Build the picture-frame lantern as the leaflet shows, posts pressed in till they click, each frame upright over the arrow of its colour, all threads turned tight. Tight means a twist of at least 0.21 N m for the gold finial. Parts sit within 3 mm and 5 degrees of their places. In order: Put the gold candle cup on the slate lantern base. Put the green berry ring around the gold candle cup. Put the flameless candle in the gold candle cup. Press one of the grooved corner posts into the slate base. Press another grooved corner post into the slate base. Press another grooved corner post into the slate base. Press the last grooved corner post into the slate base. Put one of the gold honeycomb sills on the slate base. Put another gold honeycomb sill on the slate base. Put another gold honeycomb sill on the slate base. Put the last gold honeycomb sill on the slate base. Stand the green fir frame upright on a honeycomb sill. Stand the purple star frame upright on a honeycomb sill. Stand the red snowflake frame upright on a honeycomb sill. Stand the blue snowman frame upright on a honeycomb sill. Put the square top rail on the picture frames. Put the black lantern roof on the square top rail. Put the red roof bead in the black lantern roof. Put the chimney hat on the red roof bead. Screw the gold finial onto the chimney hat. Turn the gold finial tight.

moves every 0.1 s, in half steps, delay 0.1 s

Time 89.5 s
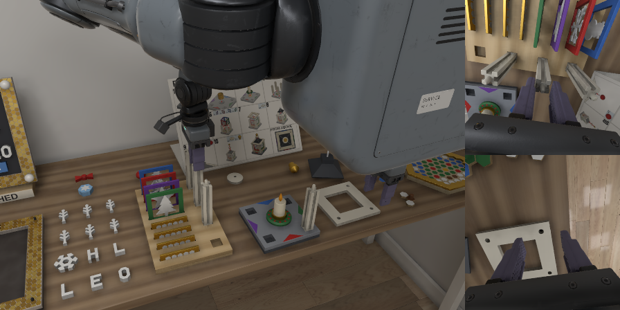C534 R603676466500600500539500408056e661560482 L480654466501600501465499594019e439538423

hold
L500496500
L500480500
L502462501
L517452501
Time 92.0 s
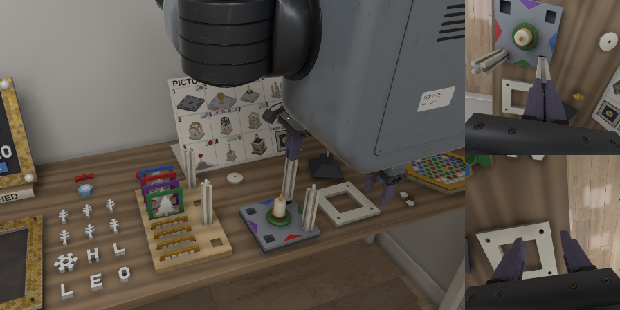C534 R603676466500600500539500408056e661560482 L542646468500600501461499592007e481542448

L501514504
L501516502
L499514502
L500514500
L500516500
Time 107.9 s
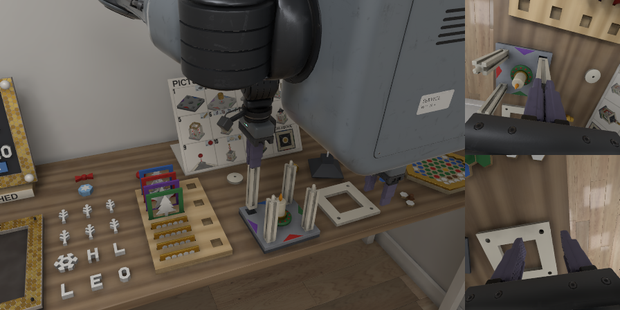C534 R603676466500600500539500408056e661560482 L517646457500600500461500592007e457539438

L500500500
hold
hold
L500506500
L500512500500498500500
L500514500
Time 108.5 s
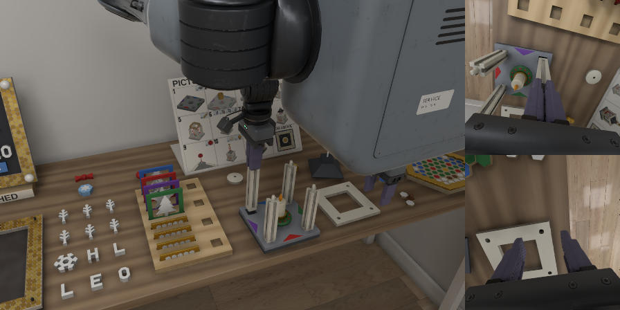C534 R603676466500600500539500408056e661560482 L517648457500600500460500592007e457540438

L500514500
L500516500
L500516500
L500518500
L500518500
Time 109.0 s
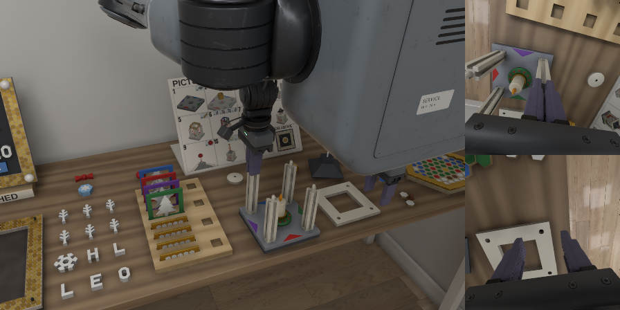C534 R603676466500600500539500408056e661560482 L517652457500600500460500592007e457542438

L499518498
L501524496
L501522498
hold
hold
L501510498
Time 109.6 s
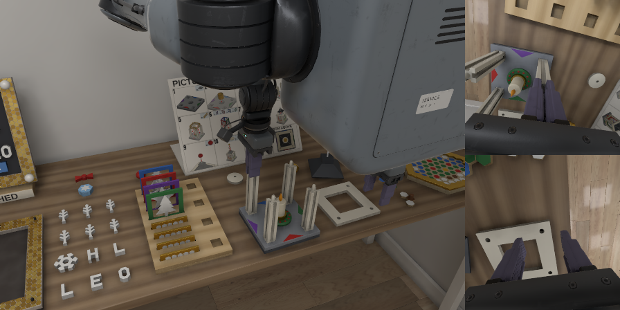C534 R603677466500600500539500408056e661560482 L517653457500600500460500592007e458544438

L501502498500500500513
L501500498
hold
hold
hold
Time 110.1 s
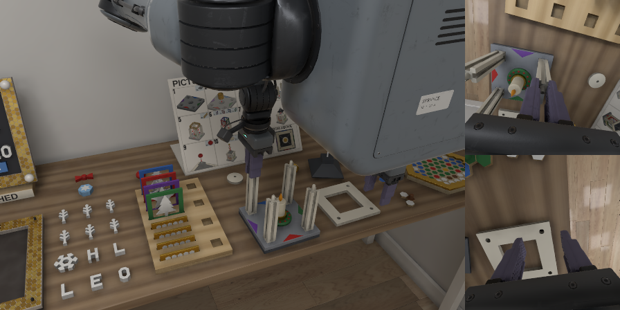C534 R603676466500600500539500408056e661560482 L517653457500600500460500592019e457544438

L500498500
L500496500
L501482502
L498468499
L484458488e483464491
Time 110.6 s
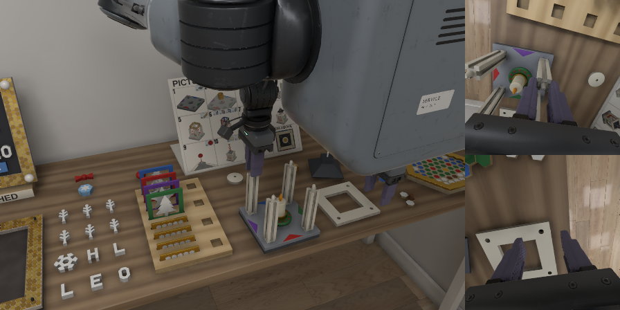C534 R603676466500600500539500408056e661560482 L517649456500600500460500592020e457541438

L467460475
L449494457500502500500
L434536441
L428554434500502500500
L426554437500502500500
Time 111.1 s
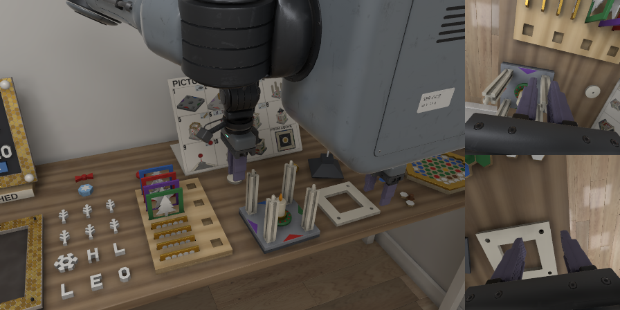C534 R603676465500600500539500408056e661560482 L504649445500600500461500592020e446539430

L429552438500502500500e435542426
L429552438500502500500e430550408
L429552438500502500500e437552398
L429552440500502500500e448548392
L435546447500502500500e460532404
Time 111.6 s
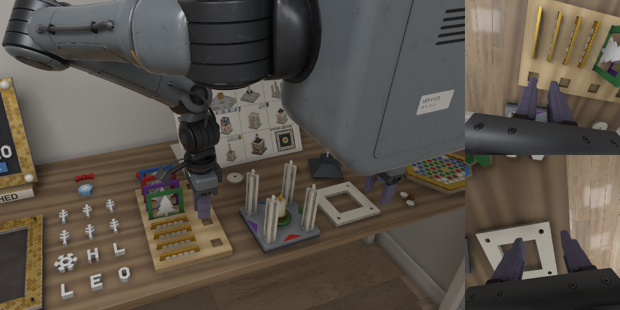C534 R603676466500600500539500408056e661560482 L482665426500600500463500593020e426554401

L446540454500502500500e470522417
L455534464e481520431
L466530471e489514449
L480524483
L492520494
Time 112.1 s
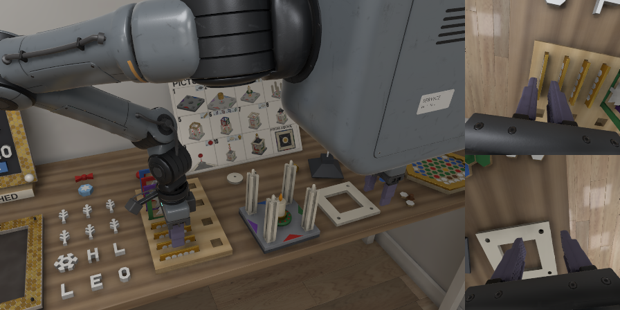C534 R603676465500600500539500408056e661560482 L471674417500600500464500593020e421558385

L498512501
L500504500
hold
hold
L500516500
L499530502500502500500
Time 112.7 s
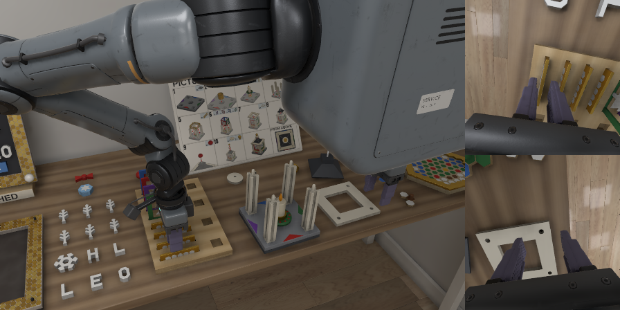C534 R603676466500600500539500408056e661560482 L471677417500600500464500593020e422560385

L501532502
L500526500
L499518498
L500512500
hold
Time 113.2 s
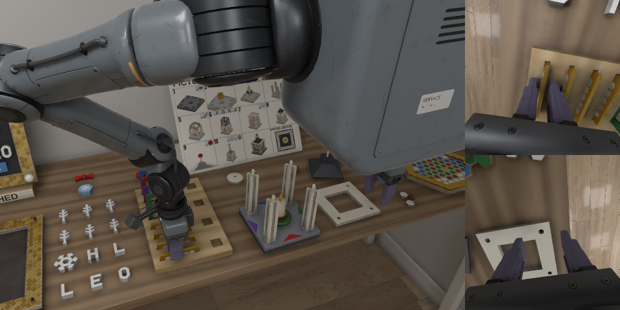C534 R603676466500600500539500408056e661560482 L471684417500600500465500593020e423563387

hold
L500500500500500500480
hold
hold
hold
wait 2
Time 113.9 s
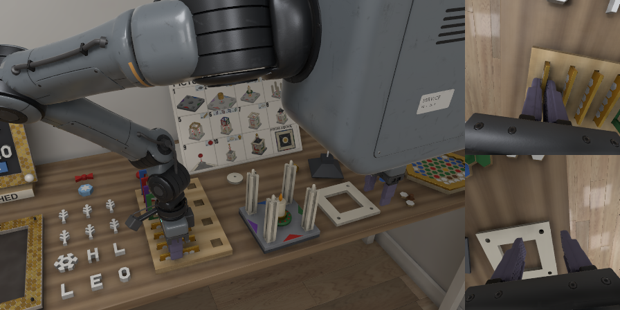C534 R603676466500600500539500408056e661560482 L471684417500600500465500594005e423563387

L500496500
L500480500
L500462500
L507444502
L521434506501500502500e495470512
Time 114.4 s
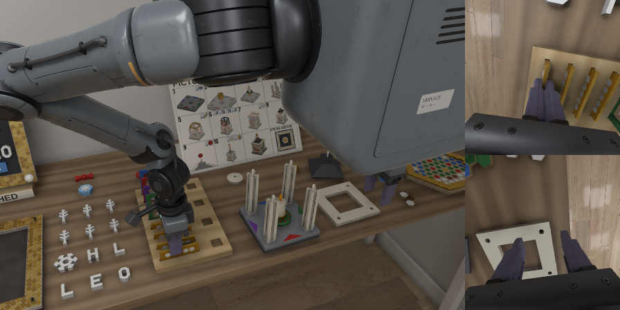C534 R603676466500600500539500408056e661560482 L471678417500600500465500593005e421560385

L543432512499498502500
L564434518499498502500
L574438521
L574440521499500502500
L574438521497498503500e549488598
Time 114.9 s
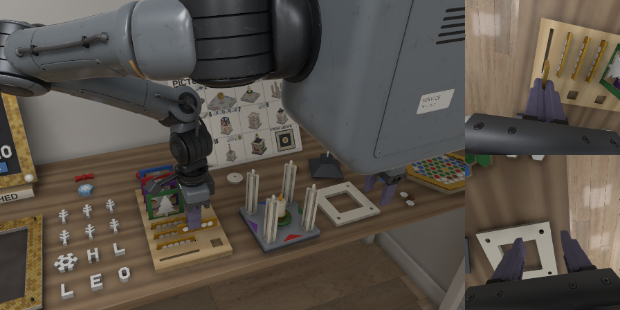C534 R603676466500600500539500408056e661560482 L486659421498600500464499593005e426556401

L575440521497498503500e558470608
L577442520499498502500e572450612
L580448522499498502500e585432612
L584458522497498503500e601434605
L589468523497498503500e609450588
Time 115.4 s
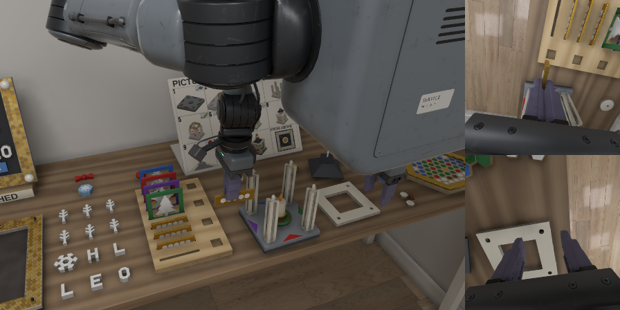C534 R603676466500600500539500408056e661560482 L508644427495600499462499593005e448542432

L589480523499498502500e610456573
L585490524499498502500e601476557
L575496521e583496537
L568498517
L552502513500500500500
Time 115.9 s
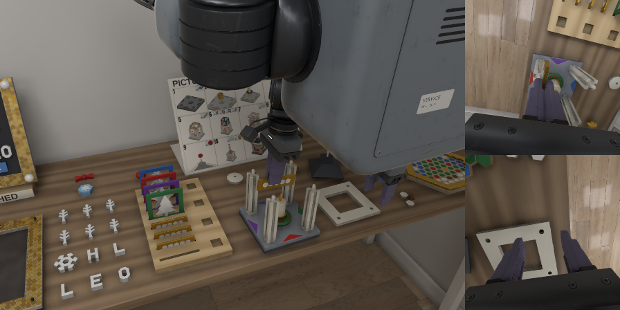C534 R603676466500600500539500408056e661560482 L530640434493600497461500592005e473537446

L539506511501498502500
L523510508
L511512503500500500500
L502510501
hold
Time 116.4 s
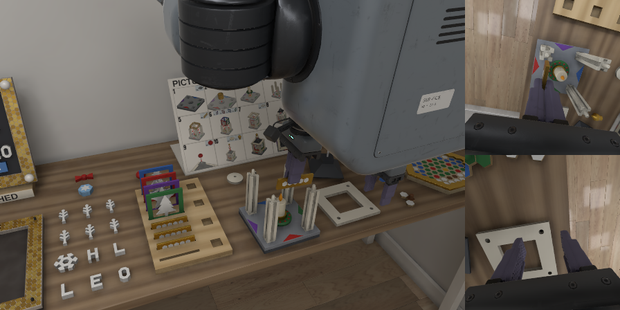C534 R603676466500600500539500408056e661560482 L538642436492600497460500592005e480540448

hold
hold
L498512501
L498522501
L500524500
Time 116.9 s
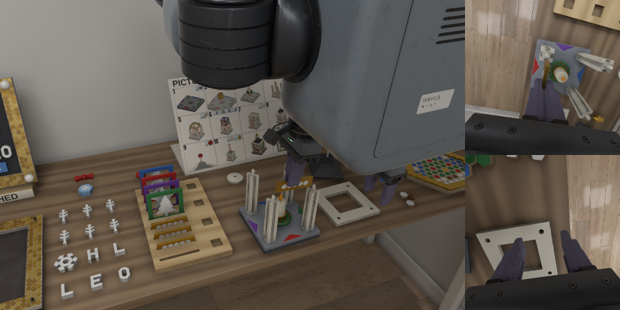C534 R603676466500600500539500408056e661560482 L538645436492600497460500592005e480541448

L500518500
L504512501
L507508504
L505510503
L502516499
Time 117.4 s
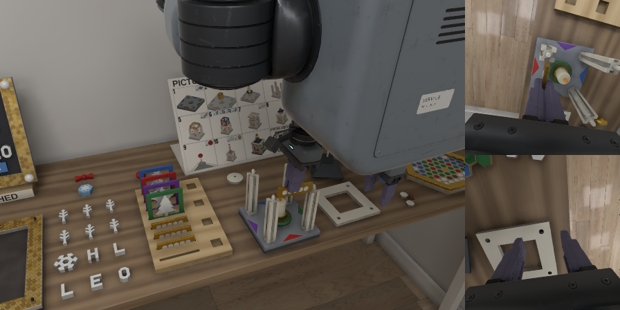C534 R603676466500600500539500408056e661560482 L539649436492600497460500592005e481544448

L499526498502500493500
L498538499504500486500
L498552499504500486500e471530488
L498564499504500493500
L498572499
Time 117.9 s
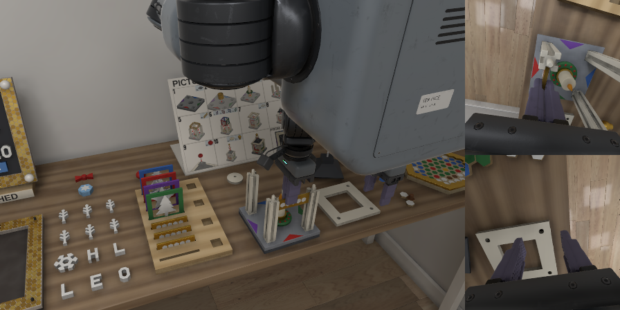C534 R603676466500600500539500408056e661560482 L538661436500600500461500592005e477552445

L499574498
L499568498
L500558500e502546487
L500542500e493542483
L499524498e491530486
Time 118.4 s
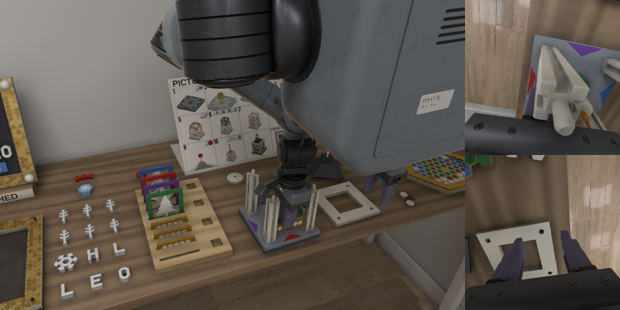C534 R603676466500600500539500408056e661560482 L538678436500600500461500592005e477566442

L499510498
hold
hold
L499500498499500498510
L499500498499500498509
hold
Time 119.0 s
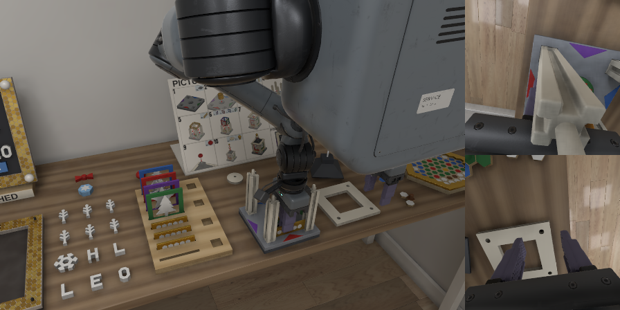C534 R603676466500600500539500408056e661560482 L538679436501600500461500592005e476567441

hold
hold
hold
L501496502
L501476502
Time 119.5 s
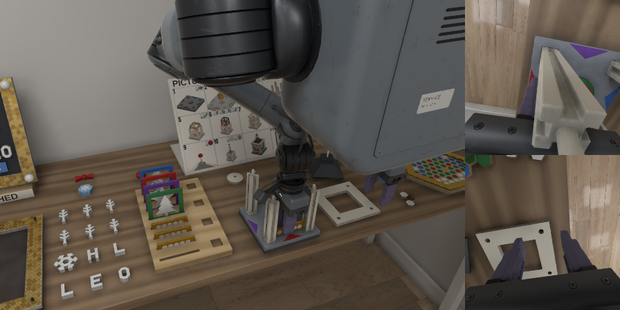C534 R603676466500600500539500408056e661560482 L538679436501600500461500592014e476567441

L500450500
L498432501
L499422502
L501410502e494440514
L496404499499500502506e490432514
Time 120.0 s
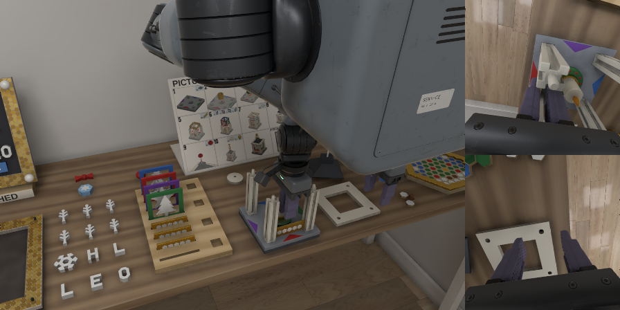C534 R603676466500600500539500408056e661560482 L538662436501600500460500592014e473555443

L472416496e469436501
L445436492500502500500
L419468487
L404496486
L402520486
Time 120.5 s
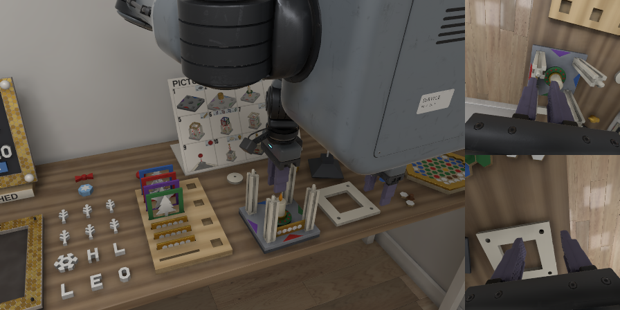C534 R603676466500600500539500408056e661560482 L524645434500600500461500592020e455544437

L404534488500502500500e418504437
L408544486e426508435
L408550486500502500500e430514429
L410550488e430532415
L412550487e435544403
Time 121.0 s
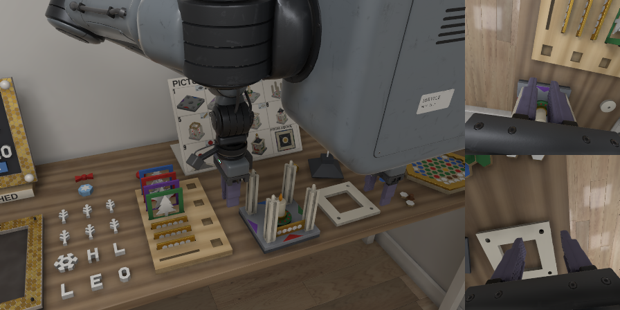C534 R603676466500600500539500408056e661560482 L498656430501600500463500593020e434548417

L412550487501502502500e446538406
L414548487e458524417
L424542490e468522424
L434536491500502500500e479520437
L448530493e485508457
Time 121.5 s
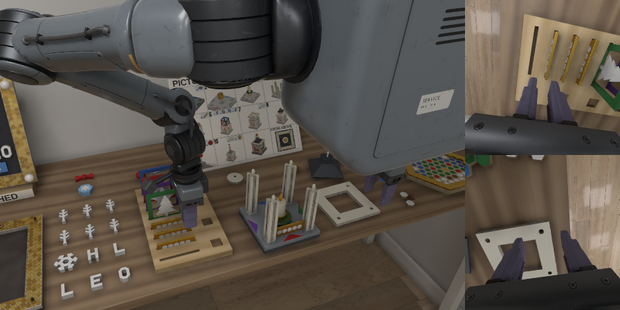C534 R603676466500600500539500408056e661560482 L475669426500600500464500593020e423555394

L461526497
L479522498
L491518499
L498510499
hold
